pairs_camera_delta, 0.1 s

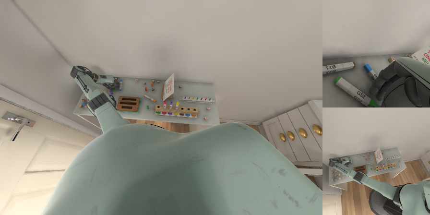R -404 -170 894, 0 47 88, 87 -44 23, 22, tips 19 36 149, 31 76 150, 9 77 150, -13 48 79. Base. Head -33 62. Camera 739, 0 -47 -88

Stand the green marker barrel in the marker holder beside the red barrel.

position x=+0 y=+4 z=+8 rotation rx=+0.1 ry=-0.1 rz=+0.0 thumb thumb_x=+0 thumb_y=-1 thumb_z=+0 middle middle_x=+0 middle_y=+0 middle_z=+0 ring ring_x=+0 ring_y=+0 ring_z=+0 | base forward=+0 left=+0 turn_left=+0.0
